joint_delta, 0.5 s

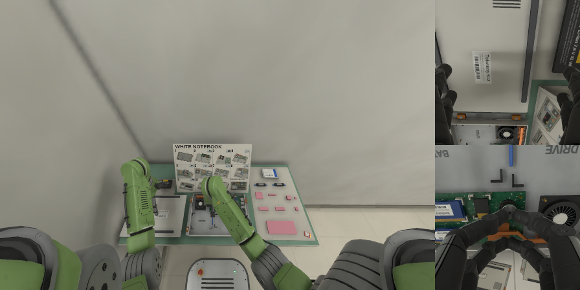R joints -37 -13 35 82 134 121 84, 410 21 54, 14 0 -99, 0 100 0, 3, tips 19 -6 146, 18 14 147, -18 5 145, -18 -5 145. L joints 18 -28 61 78 124 143 -74, 407 304 117, 0 0 -100, 100 0 0, 126, tips 18 74 147, 18 -74 147, -18 -74 147, -18 74 147. Torso joints 830. Base. Camera 112 2 826, 68 0 -74, 0 -100 0

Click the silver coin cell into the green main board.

R504503487495514478505497t499522487i500466480m500473483r500528482 B500500500
